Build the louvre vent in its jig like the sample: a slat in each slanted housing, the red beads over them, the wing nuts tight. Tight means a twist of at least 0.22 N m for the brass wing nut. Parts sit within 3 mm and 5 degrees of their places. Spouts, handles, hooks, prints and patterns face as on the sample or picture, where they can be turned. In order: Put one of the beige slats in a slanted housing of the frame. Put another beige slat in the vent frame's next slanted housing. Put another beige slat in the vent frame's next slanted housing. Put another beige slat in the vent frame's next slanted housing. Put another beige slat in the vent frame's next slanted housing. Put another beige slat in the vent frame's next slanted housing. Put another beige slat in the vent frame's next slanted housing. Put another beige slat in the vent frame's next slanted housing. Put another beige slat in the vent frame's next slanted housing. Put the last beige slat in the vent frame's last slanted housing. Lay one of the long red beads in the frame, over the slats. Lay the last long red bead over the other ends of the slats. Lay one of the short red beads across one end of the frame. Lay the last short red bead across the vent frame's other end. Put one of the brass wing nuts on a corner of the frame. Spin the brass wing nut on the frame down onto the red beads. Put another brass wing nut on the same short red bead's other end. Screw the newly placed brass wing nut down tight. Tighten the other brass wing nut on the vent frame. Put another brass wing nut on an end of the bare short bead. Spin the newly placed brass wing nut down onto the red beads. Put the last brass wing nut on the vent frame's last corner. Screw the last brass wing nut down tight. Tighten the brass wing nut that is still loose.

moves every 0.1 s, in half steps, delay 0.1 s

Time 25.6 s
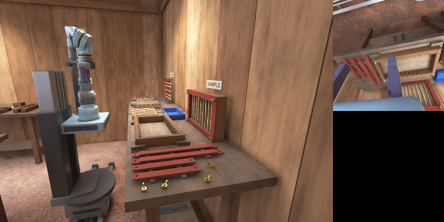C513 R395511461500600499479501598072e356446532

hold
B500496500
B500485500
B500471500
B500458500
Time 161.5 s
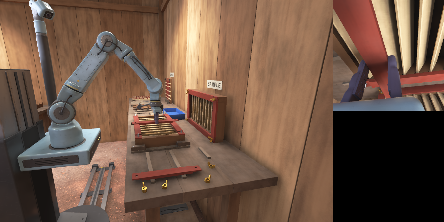C513 R484570474500600500476500597033e425463465

R479500606e481510555
R479500605
R479498605
R481500604
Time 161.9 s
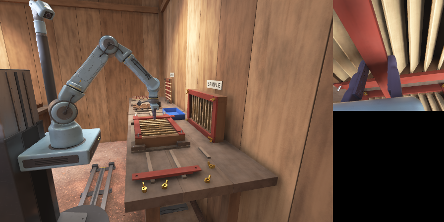C513 R479569497500600499477501597033e420465477

R479500605
R479500606
R481500604
R481500606
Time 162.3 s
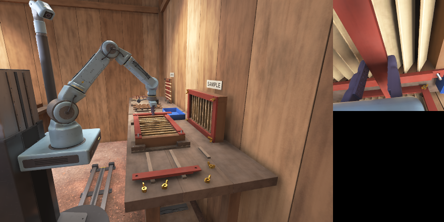C513 R475569520500600499477501597033e417469488

R479500606
R480504596
R484512584
R488516563
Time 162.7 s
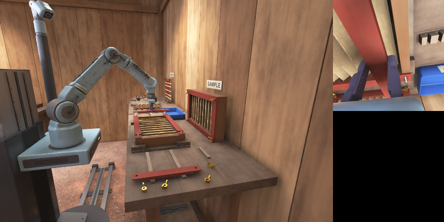C513 R471570542500600499477501597033e415475499

R493516541
R495510523
R499504509
hold
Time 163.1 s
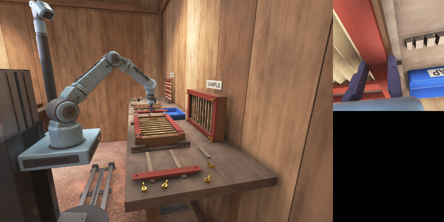C513 R469573550500600500477500597033e414481505

hold
R500500500
R500504500
R500512500500502500500
R500516500
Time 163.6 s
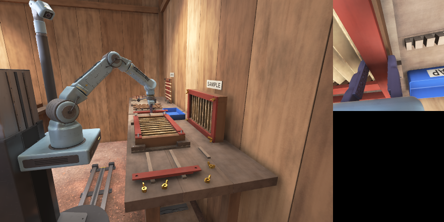C513 R469574550500600500477500597033e414481505

R500516500
R500516500
R500516500
R500516500
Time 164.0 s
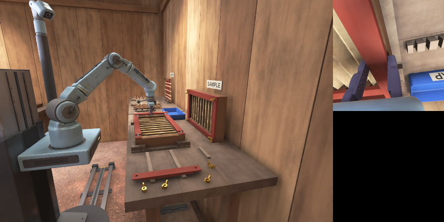C513 R469577550500600500478500598033e415483506

R500518500
R500514500
R499508498
hold
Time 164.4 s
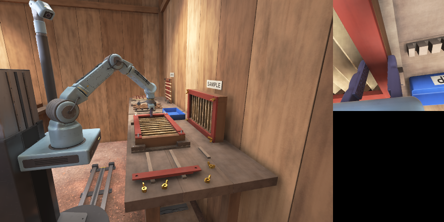C513 R469580550500600500478500598033e416484507

hold
hold
R500502500500500500510
R500502500500500500508
hold
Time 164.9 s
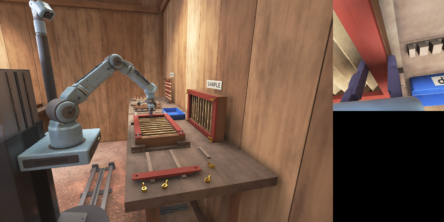C513 R469581550500600500478500598038e416484507

hold
R501494502
R499482504
R501464496
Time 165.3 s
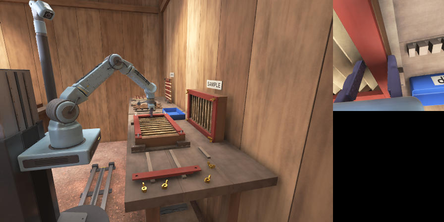C513 R469580550500600500478500598041e416484507

R504450475
R512454447e491460467
R516478418
R519496401
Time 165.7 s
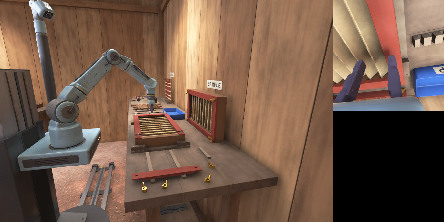C513 R471571542500600500478500598041e414478502

R521500394
R519500396
R519502396
R521500395
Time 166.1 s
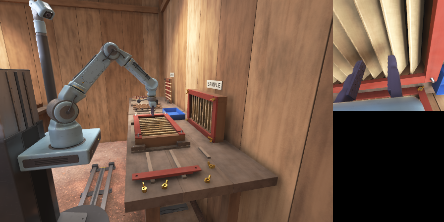C513 R475571520500600500478500598041e417471491

R521500395
R521500395
R519500396
R519500396
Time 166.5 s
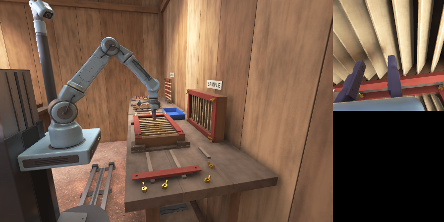C513 R479571497500600500478500598041e421466480

R519502396
R521502395
R519500396
R520500398e517498456
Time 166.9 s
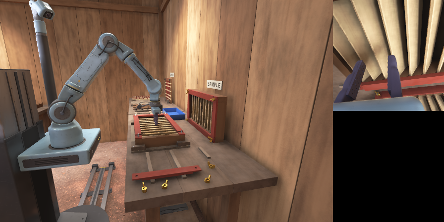C513 R484571474500600500478500598041e425464468

R521500395e517500456
R521502395
R521500395
R520500398
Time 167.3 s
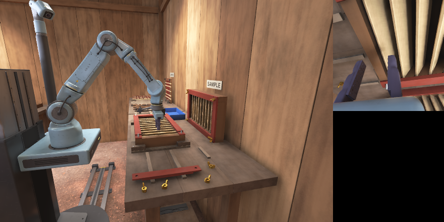C513 R488571451500600500478500598041e429464458

R519500396
R519502396
R521502395
R520502398
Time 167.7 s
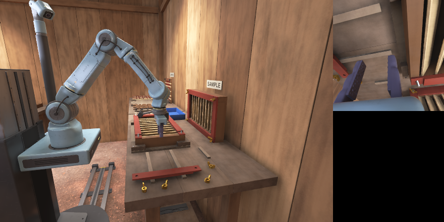C513 R493572428500600500478500598041e433466446

R520504398
R520514404
R518530416
R513536434
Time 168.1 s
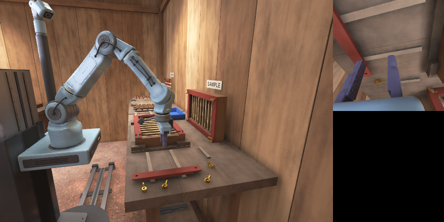C513 R497575404499600500478500598041e440472431

R509530457499500498500
R504518480
hold
hold
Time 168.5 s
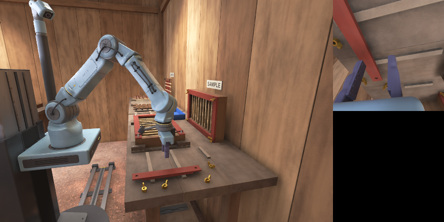C513 R498580398500600500478500597041e443475427

hold
R503504490
R506510479
R507520464
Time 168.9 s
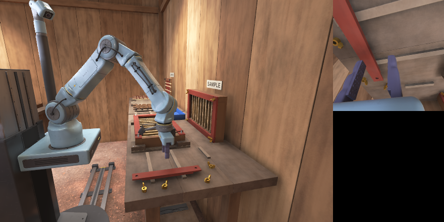C513 R499580397500600499478501598041e443475426

R508530455
R509536457
R506540468
R502538482
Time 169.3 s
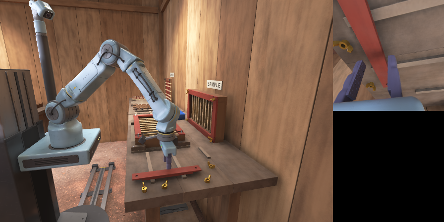C513 R500587388500600499478501597041e447481420

R502536493e516522497
R502528495
R502518495
R501508496
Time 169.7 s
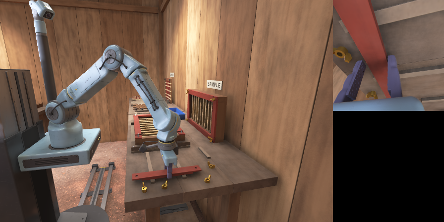C513 R501594386500600499478501597041e450486418

hold
hold
hold
R500500500500500500460
hold
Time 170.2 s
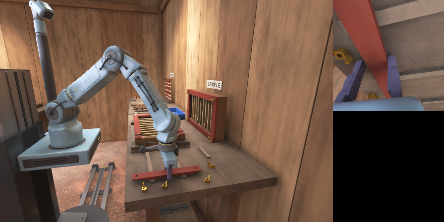C513 R501594386500600499478501598041e451487418

hold
hold
hold
hold
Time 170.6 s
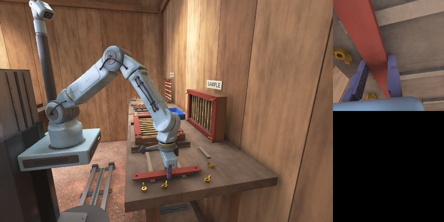C513 R501594386500600500478501597033e451487418

R500494500
R500482500
R500462500
R500438500
R500420500
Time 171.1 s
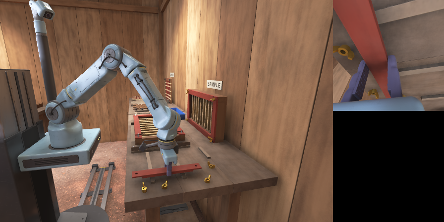C513 R501590386500600500478500598033e449485418

R501414502
R496426520
R493446553
R489470580
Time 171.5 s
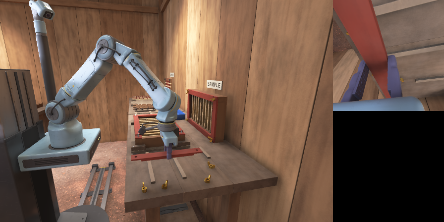C513 R501573387500600499478501598033e442476422

R488488595
R485498598
R484500601
R486500600
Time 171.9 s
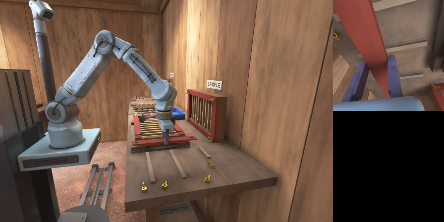C513 R498569407500600499478501598033e438469433

R486500600
R486500600
R486500600
R486504594e486494553
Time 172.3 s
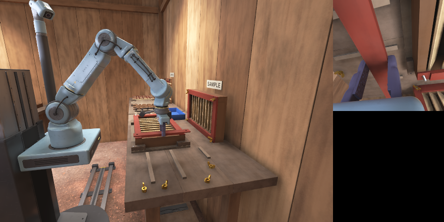C513 R495569429500600499478501598033e434466444

R487508587e490498550
R491512566e495502535
R495516540e503506520
R496514520e506506511
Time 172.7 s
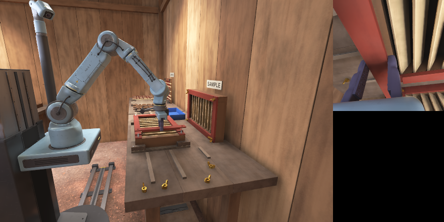C513 R492571447500600499478501598033e432465454

Re503504503
R500502500
hold
hold
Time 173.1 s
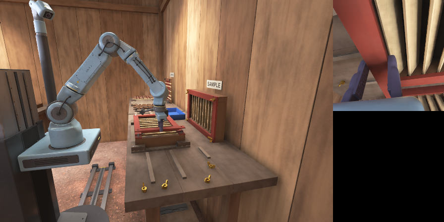C513 R492573450500600500478501597033e432466456

R500506500
R500514500
R500518500
R500516500
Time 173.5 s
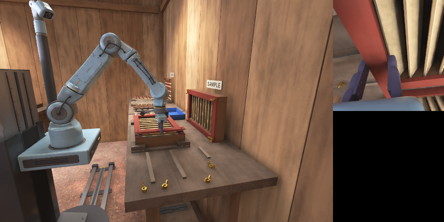C513 R492575450500600500478500597033e433467456

R500516500
R500516500
R500518500
R500516500
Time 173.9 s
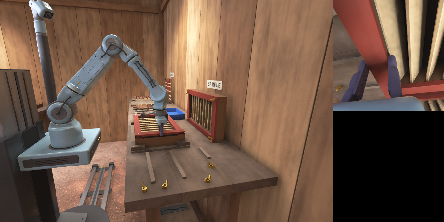C513 R492579450500600500478500597033e435468456

R500510500
hold
hold
hold
R500502500501500502510
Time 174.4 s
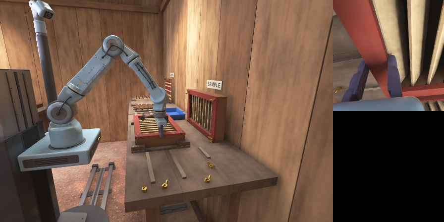C513 R492580450501600500478500597033e436469456

R500502500501500502508
hold
hold
R500492500
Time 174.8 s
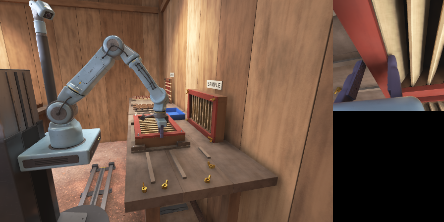C513 R492581450500600500478500597041e437470456

R499480503
R499464496500498500489
R502446480499494498500
R504450450499484498491
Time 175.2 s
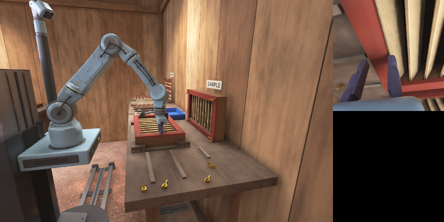C513 R492575449500600500476500597031e434467455

R504474420500476500500
R506496399501470502500
R508500394500468500500
R508498394500470500500
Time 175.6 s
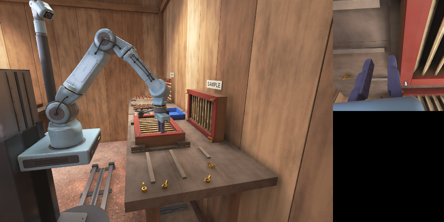C513 R493570428501600500456501590026e433465442

R506500394500470500500
R506502394500468500500
R506500394500468500500
R506502394500470500500e509518440
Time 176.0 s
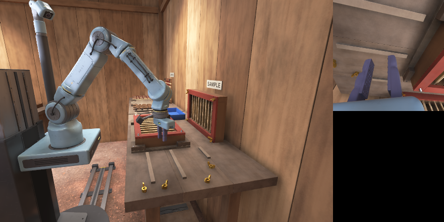C513 R494570408500600500438500579026e434467430

R506506394500470500500e511522439
R508520400500470500500e514530436
R507538403500472500500
R506550411500474500500
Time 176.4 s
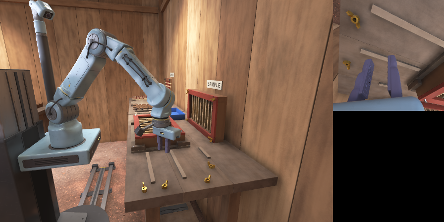C513 R496573385500600500422500563026e437472416

R504552420499476498500
R505542439499482498500
R503530459500488500500
R501516478
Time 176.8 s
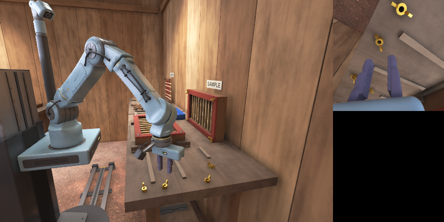C513 R497583369500600500413500550026e440481403

R499506492500498500500
hold
hold
R500508500
R500518500
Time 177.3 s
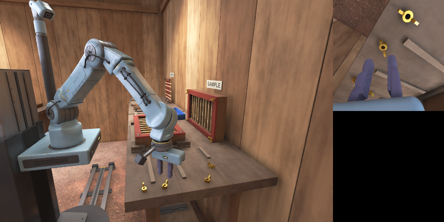C513 R497584367500600500412500548026e441483401

R501532502
R501540502
R501540502499498498500
R500534500
